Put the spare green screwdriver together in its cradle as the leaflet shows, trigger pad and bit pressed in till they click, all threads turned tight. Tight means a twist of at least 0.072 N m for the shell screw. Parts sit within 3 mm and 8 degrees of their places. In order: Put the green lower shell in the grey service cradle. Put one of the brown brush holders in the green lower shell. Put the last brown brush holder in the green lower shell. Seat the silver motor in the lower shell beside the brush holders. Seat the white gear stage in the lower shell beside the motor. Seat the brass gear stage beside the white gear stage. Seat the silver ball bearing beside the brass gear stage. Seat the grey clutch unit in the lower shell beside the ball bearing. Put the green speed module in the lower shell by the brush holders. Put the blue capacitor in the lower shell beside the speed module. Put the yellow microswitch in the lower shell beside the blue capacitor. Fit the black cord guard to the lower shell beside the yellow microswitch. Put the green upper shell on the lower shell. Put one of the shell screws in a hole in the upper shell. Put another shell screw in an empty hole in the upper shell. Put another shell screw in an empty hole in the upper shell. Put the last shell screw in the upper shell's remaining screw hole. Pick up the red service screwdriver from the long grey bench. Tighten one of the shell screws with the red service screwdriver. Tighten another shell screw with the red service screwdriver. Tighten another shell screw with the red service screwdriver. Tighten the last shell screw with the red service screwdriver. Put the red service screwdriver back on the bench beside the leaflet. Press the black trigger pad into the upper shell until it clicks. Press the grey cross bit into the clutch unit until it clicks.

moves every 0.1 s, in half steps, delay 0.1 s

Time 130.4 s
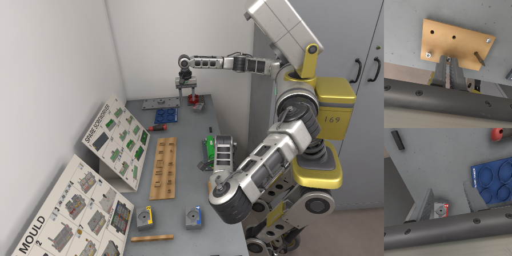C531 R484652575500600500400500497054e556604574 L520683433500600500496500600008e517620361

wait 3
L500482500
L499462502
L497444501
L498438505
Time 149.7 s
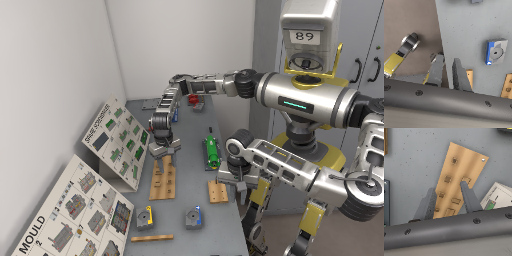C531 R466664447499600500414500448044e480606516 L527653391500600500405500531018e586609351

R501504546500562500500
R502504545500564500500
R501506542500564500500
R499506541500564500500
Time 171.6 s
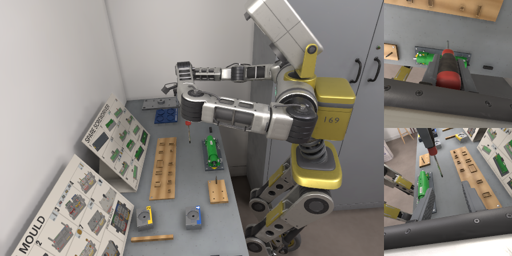C531 R480641537496543410400500505050e552615568 L487637498499600500504500600029e498586426

hold
hold
hold
hold
L506500507500474500500
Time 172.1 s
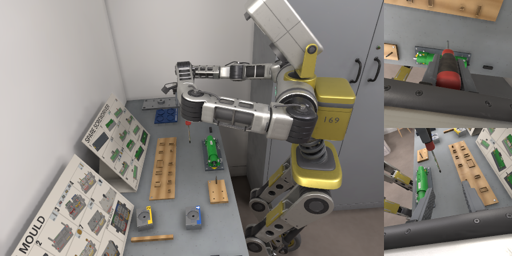C531 R480641539496547412400500505050e551614567 L487637498499600500504500600029e498586426

L511500514500444500500e505492509
L520500520500416500500e507486518
L524500524500396500500
L526498526500386500500
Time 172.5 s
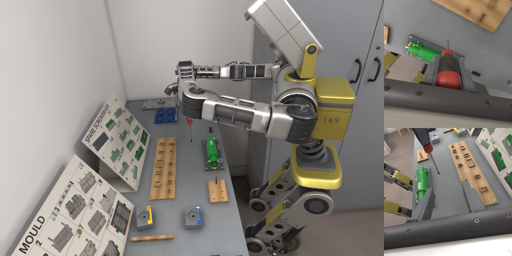C531 R480641539496547412400500505050e551614568 L489637500500600500468500595029e498585429

L526500526500382500500
L526500526502382501500
L526500526502382501500
L527500527500382500500
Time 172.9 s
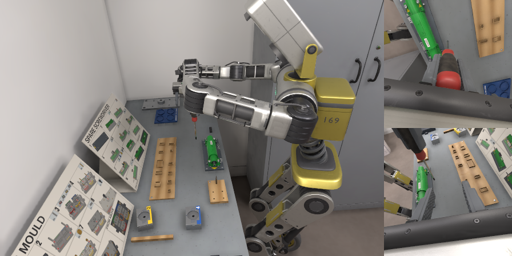C531 R480641539496547412400500505050e551614568 L495637506500600500408500538029e501583434

L525502528500382500500
L525504528500382500500
L526506526500382500500
L526508526500384500500
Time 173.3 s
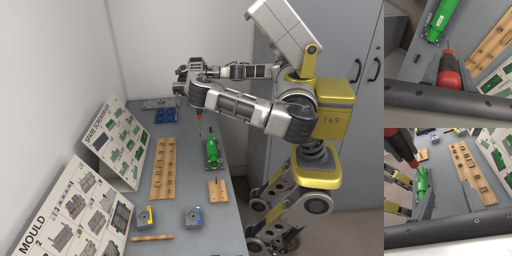C531 R480641539496547412400500505050e551614568 L499637511500600500407500464029e503581440

L524508526501388503500
L521506522502406501500
L516506518500428500500
L507504510500460500500
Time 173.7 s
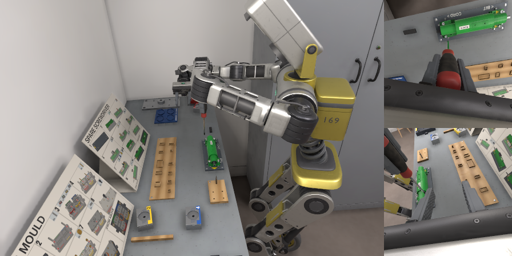C531 R480641539496547412400500505050e551614568 L505639517500600500470500405029e506580445

L503500503500486500500
hold
hold
L501512498
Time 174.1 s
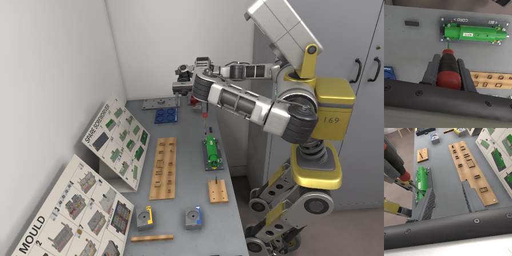C531 R480641539496547412400500505050e551614568 L506639518500600500488500401029e507580446

L503524499500502500500
L503526499
L501522498
L498518499
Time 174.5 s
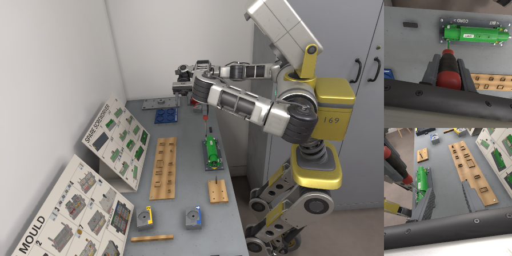C531 R480641539496547412400500505050e551614568 L507643518500600500487500401029e507582446

L500514500500506500500
L500508500500530500500
L501504498500560500500
L501504498500590500500
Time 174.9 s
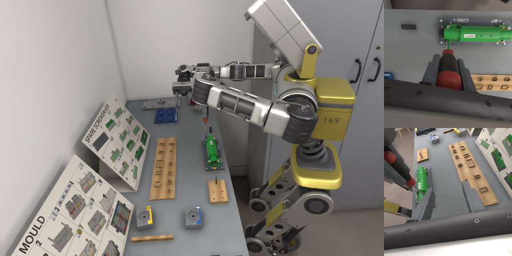C531 R480641539496547412400500505050e551614568 L507646518500600500478500402029e506583446

L501504498498612499500
L498504499498620499500
L498504499498622499500
L498504499500624500500
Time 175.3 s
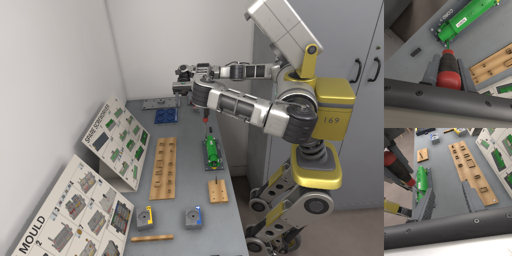C531 R480641539496547412400500505050e551614568 L506646518500600500418500443029e506585446

L501504498500624500500
L500504500500624500500
L500504500498622499500
L500504500498622499500
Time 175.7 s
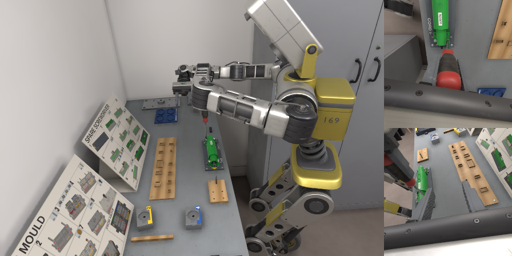C531 R480641539496547412400500505050e551614568 L506646518499600500402499518029e505587446

L500504500498624499500
L500504500499624497500
L500504500499622497500
L500504500498622499500
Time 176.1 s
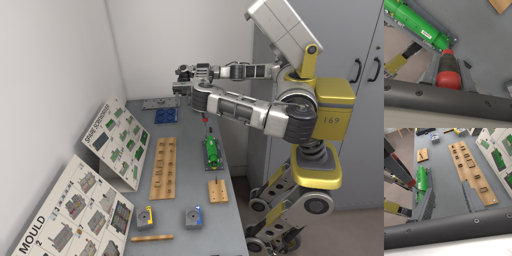C531 R480641539496547412400500505050e551614568 L506646518499600500463500593029e505589446

L502504501498624499500
L502504501498624499500
L500504500498620499500
L500504500498602499500
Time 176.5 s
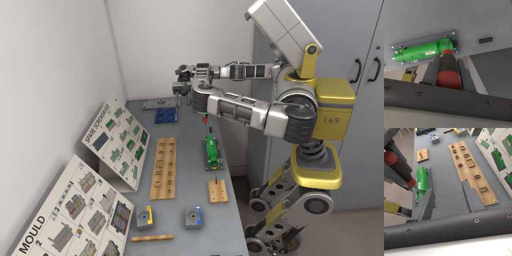C531 R480641539496547412400500505050e551614568 L506646518499600500550500587029e505590446

L501504498498580499500
L501504498500546500500
L501504498500518500500
L500504500498504499500
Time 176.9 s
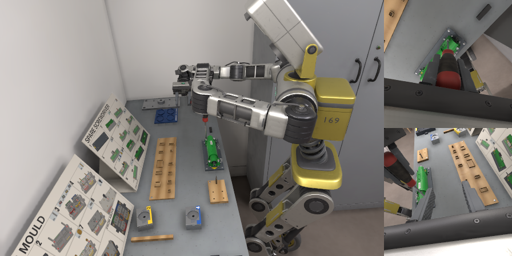C531 R480641539496547412400500505050e551614568 L506646518499600501589500546029e505591446

hold
hold
L501496498
L500488500500494500500
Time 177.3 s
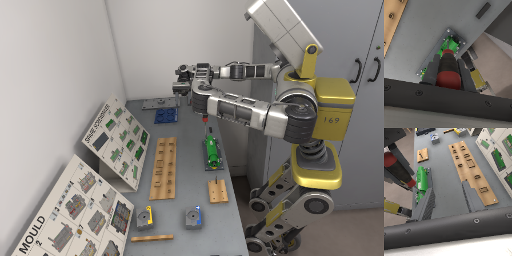C531 R480641539496547412400500505050e551614568 L506646518500600500590500544029e505591446

L500488500498462499500
L500494500500426500500
L500498500500400500500
L499500497500386500500
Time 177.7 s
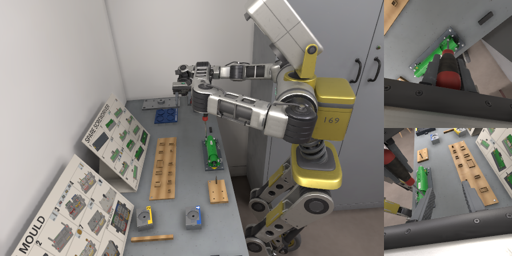C531 R480641539496547412400500505050e551614568 L506644518500600500574500567029e506590446

L499500497500380500500
L499500497500380500500e500486496
L500500500500378500500
L500498500502378501500
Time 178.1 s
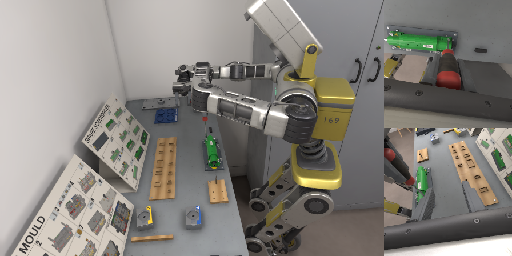C531 R480641539496547412400500505050e551614568 L506645518500600500498500600029e505588446

L501500498500378500500
L501500498500378500500
L502500501500378500500
L502498501500378500500
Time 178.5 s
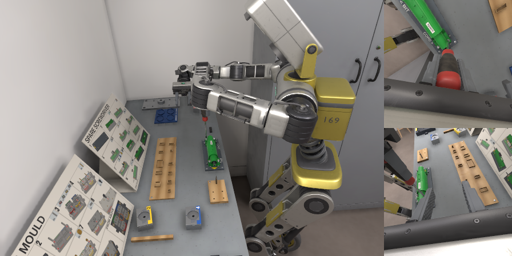C531 R480641539496547412400500505050e551614568 L506645518500600500420500560029e506586446

L500498500500378500500
L500500500499380502500
L502500501499380502500
L502500501500378500500
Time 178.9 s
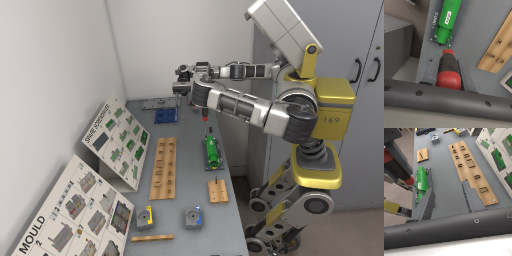C531 R480641539496547412400500505050e551614568 L506644518500600500403500476029e506585446

L502498501500378500500
L500498500500378500500
L502500501500378500500
L500500500500380500500
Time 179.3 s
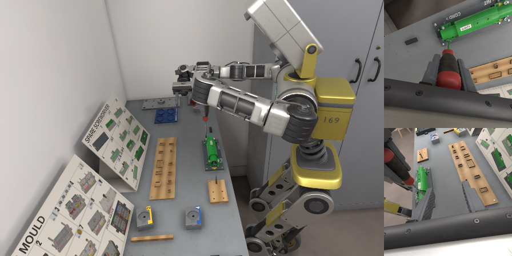C531 R480641539496547412400500505050e551614568 L506644518500600500458500409029e507582446

L500500500500390500500
L500500500500408500500
L501508503500446500500
L500516500500486500500
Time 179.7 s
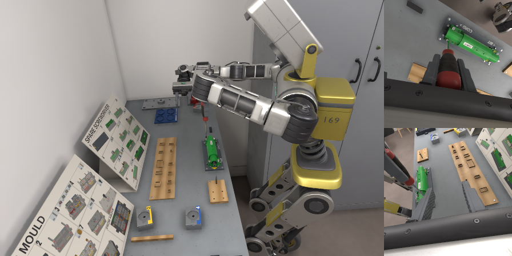C531 R480641539496547412400500505050e551614568 L507645518500600500536500407029e507580446

L500514500500534500500
L501506498500574500500
L501506498500602500500
L499506497500616500500
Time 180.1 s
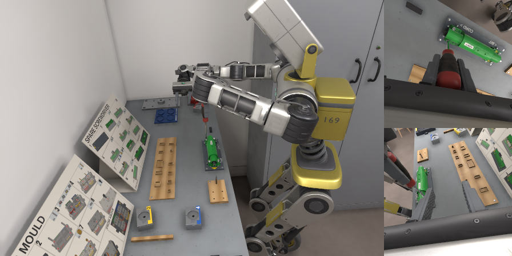C531 R480641539496547412400500505050e551614568 L507646518500600500519500402029e507582447

L499506497498622499500
L498506499498624499500
L498506499500624500500
L499506497500624500500
